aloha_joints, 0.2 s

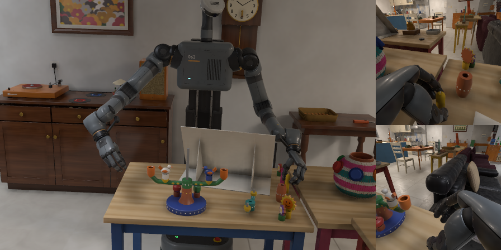R joints 30 39 -13 65 81 -57 -6, 670 -297 156, -8 57 -82, 99 16 1, 39, tips 17 19 124, 26 75 125, 6 75 125, -13 40 67. L joints -16 20 5 100 25 -37 43, 497 405 64, 35 -43 -83, -77 -64 0, 27, tips 17 -27 123, 26 -69 124, 6 -71 124, -13 -40 66. Torso joints 736. Base. Camera 2115 69 754, -96 -7 -28, -8 100 3
[-0.287, 0.357, 0.088, 1.751, 0.439, -0.654, 0.756, 0.28, 0.017, -0.027, 0.123, 0.026, -0.069, 0.124, 0.006, -0.071, 0.124, -0.013, -0.040, 0.066, 0.519, 0.677, -0.233, 1.129, 1.420, -0.994, -0.113, 0.41, 0.017, 0.019, 0.124, 0.026, 0.075, 0.125, 0.006, 0.075, 0.125, -0.013, 0.040, 0.067, 0.736, 0.000, 0.000, 0.000]

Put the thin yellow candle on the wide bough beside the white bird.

[-0.287, 0.356, 0.088, 1.749, 0.438, -0.652, 0.755, 0.23, 0.017, -0.027, 0.122, 0.025, -0.068, 0.124, 0.006, -0.071, 0.124, -0.013, -0.040, 0.065, 0.519, 0.677, -0.233, 1.129, 1.420, -0.994, -0.113, 0.41, 0.017, 0.020, 0.124, 0.026, 0.075, 0.125, 0.006, 0.074, 0.125, -0.013, 0.040, 0.068, 0.736, 0.000, 0.000, 0.000]
